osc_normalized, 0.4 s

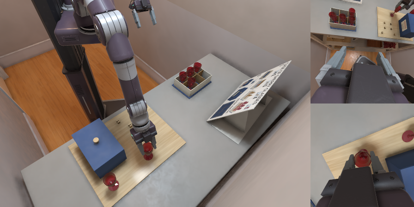R 247 -653 100, 13 -32 -94, -93 -38 0, 48. L 317 8 301, 22 -65 -73, -90 -43 11, 94. Base. Camera 226 -984 845, 9 61 -79, 99 -13 1

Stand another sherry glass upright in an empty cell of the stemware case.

[0.011, 0.004, 0.112, 0.000, 0.003, 0.009, 0.06, 0.000, 0.000, 0.000, 0.000, 0.000, 0.000, -1.00, 0.000, 0.000, 0.000]
